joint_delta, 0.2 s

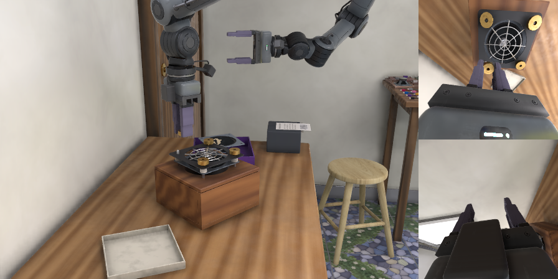R joints 20 43 -74 116 51 -18 117, 505 -99 345, 95 33 0, 0 0 -100, 70. L joints 72 39 -91 74 -74 -10 171, 538 289 197, 0 0 -100, -73 68 0, 23. Torso joints 608. Base. Camera 219 1211 508, 25 -91 -33, -97 -26 -2

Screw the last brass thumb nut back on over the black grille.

L496481502444507508498477
